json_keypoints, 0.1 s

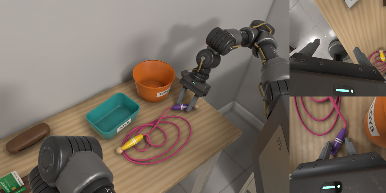R 354 -383 924, 31 39 -87, 79 -62 0, 44. L 611 168 1054, 0 0 -100, 0 -100 0, 110. Camera 429 352 1720, 8 -68 -72, -99 -15 3
{"right": {"points": [316.8, -430.1, 1028.1, 328.3, -363.6, 923.8, 378.8, -403.3, 923.9]}, "left": {"points": [610.5, 167.8, 1173.8, 610.5, 102.8, 1053.8, 610.5, 232.8, 1053.9]}}

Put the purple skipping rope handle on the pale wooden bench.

{"right": {"points": [317.5, -429.6, 1064.8, 329.0, -363.0, 960.6, 379.5, -402.6, 960.6]}, "left": {"points": [610.3, 167.9, 1174.0, 610.4, 102.8, 1054.0, 610.3, 232.8, 1054.0]}}
